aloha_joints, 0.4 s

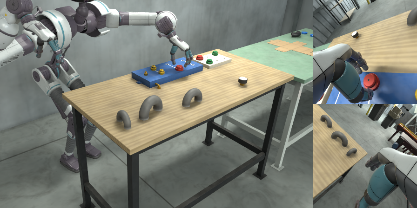R joints 13 76 69 127 90 -102 24, 461 -519 1129, 0 0 -100, 100 0 0, 119, tips 21 -14 152, 30 130 154, 6 130 155. L joints 117 56 -75 119 54 -90 74, 737 231 933, 0 0 -100, -97 -26 0, 54, tips 21 -20 153, 34 -95 155, 9 -95 155. Torso joints 310. Base. Camera 1589 -1395 1640, -47 74 -48, 84 54 2
[2.034, 0.982, -1.307, 2.080, 0.946, -1.574, 1.295, 0.46, 0.021, -0.020, 0.153, 0.034, -0.095, 0.155, 0.009, -0.095, 0.155, 0.228, 1.321, 1.205, 2.217, 1.567, -1.781, 0.420, 1.00, 0.021, -0.014, 0.152, 0.030, 0.130, 0.154, 0.006, 0.130, 0.155, 0.310, 0.000, 0.000, 0.000]

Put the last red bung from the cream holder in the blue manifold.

[2.057, 1.107, -1.286, 2.056, 1.009, -1.506, 1.169, 0.51, 0.021, -0.018, 0.153, 0.034, -0.099, 0.155, 0.009, -0.099, 0.155, 0.231, 1.324, 1.209, 2.215, 1.571, -1.784, 0.421, 1.00, 0.021, -0.014, 0.152, 0.030, 0.130, 0.154, 0.006, 0.130, 0.155, 0.308, 0.000, 0.000, 0.000]
